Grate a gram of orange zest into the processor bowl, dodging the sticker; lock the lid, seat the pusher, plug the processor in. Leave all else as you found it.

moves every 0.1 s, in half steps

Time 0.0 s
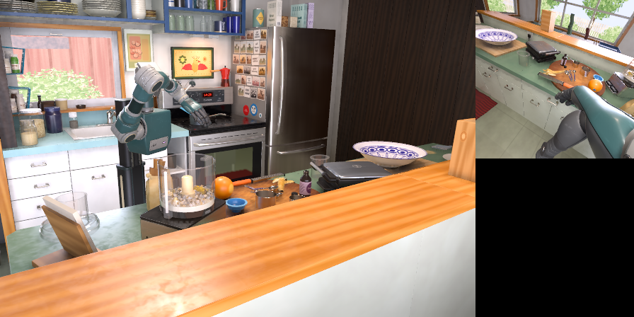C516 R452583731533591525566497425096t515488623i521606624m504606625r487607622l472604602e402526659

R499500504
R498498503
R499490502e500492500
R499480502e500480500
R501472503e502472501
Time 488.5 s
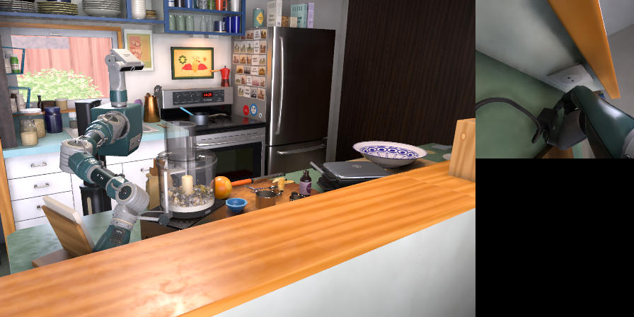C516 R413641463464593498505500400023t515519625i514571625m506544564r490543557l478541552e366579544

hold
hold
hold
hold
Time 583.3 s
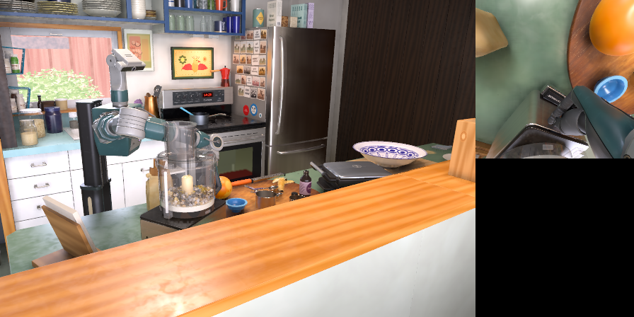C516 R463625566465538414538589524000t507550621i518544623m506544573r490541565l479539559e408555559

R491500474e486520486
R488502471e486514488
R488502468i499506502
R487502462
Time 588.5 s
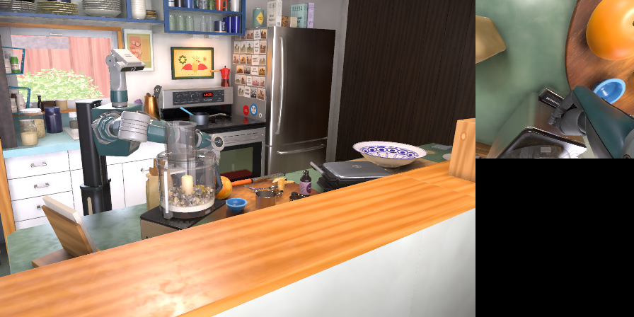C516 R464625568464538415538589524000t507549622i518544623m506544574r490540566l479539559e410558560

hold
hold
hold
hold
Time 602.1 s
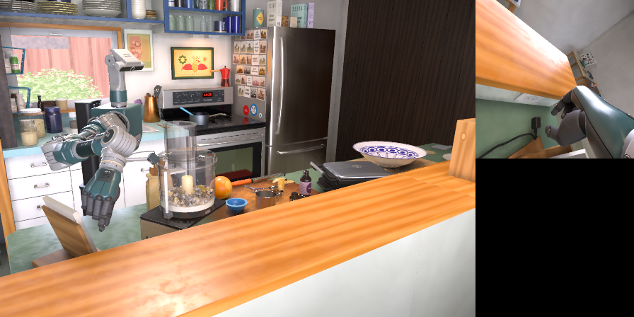C516 R413604465482598490502490401012t515528624i515565625m506544574r490540566l479539559e355577544

R486594488506500516500t500494500i500507500
R488588489504502515500t500490500i500510500
R490554493503502509500t500485500i500515500
R494516501t500488500
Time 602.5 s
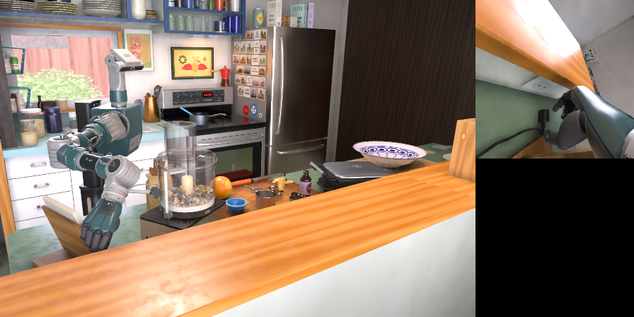C516 R410622462472596494502494400028t515517624i515577626m506544574r490540566l479539559e358575544

hold
Ri500502500
hold
hold
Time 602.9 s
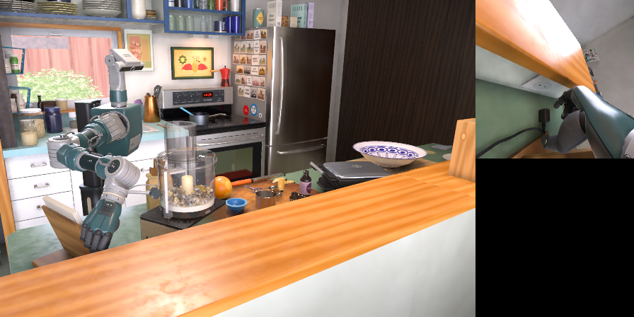C516 R410622462472596494502494400038t515510624i515583626m506544574r490540566l479539559e358575544

hold
hold
hold
R498498503
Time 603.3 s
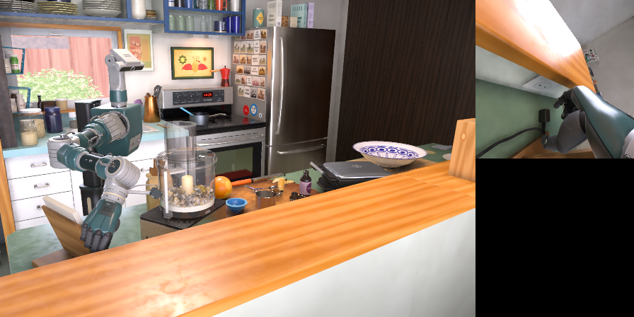C516 R410622462472596494502494400038t515510624i515583626m506544574r490540566l479539559e358575544

hold
hold
hold
hold
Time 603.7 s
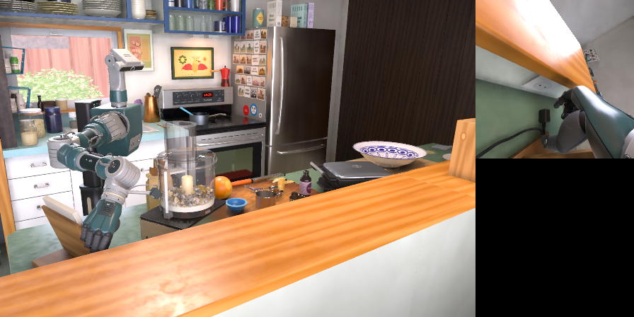C516 R410622462472596494502494400038t515510624i515583626m506544574r490540566l479539559e358575544

hold
hold
hold
hold
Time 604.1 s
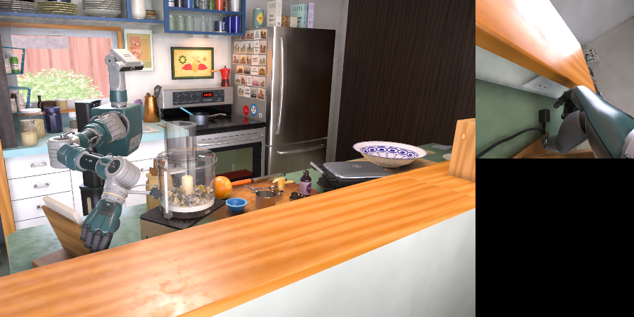C516 R410622462472596494502494400038t515510624i515583626m506544574r490540566l479539559e358575544

hold
hold
hold
hold
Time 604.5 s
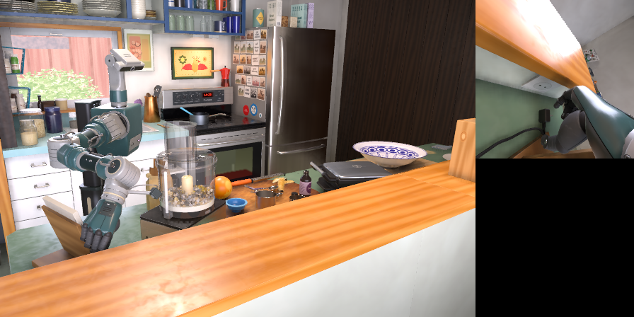C516 R410622462472596494502494400038t515510624i515583626m506544574r490540566l479539559e358575544

hold
hold
hold
hold
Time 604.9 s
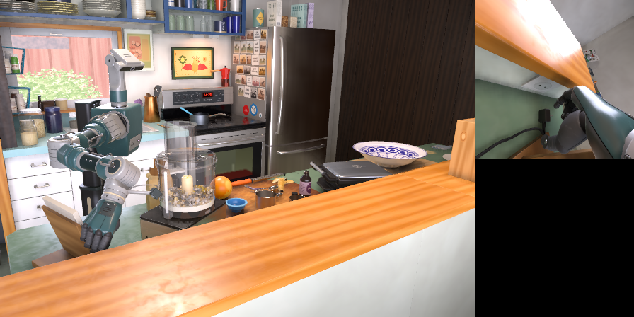C516 R410622462472596494502494400038t515510624i515583626m506544574r490540566l479539559e358575544

hold
hold
hold
hold
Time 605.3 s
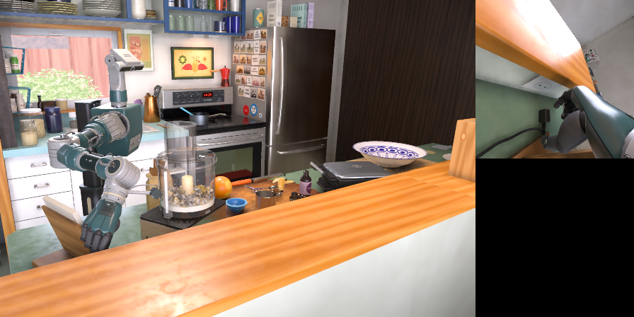C516 R410622462472596494502494400038t515510624i515583626m506544574r490540566l479539559e358575544

hold
hold
hold
hold
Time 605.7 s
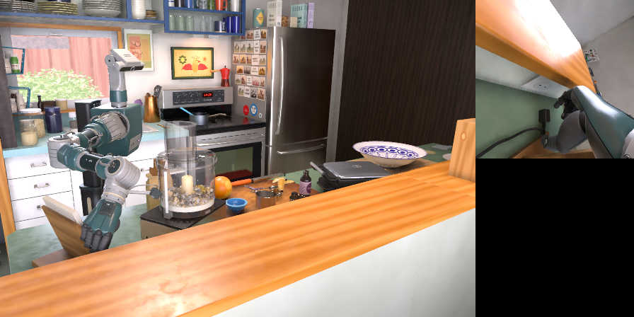C516 R410622462472596494502494400038t515510624i515583626m506544574r490540566l479539559e358575544

hold
hold
hold
hold
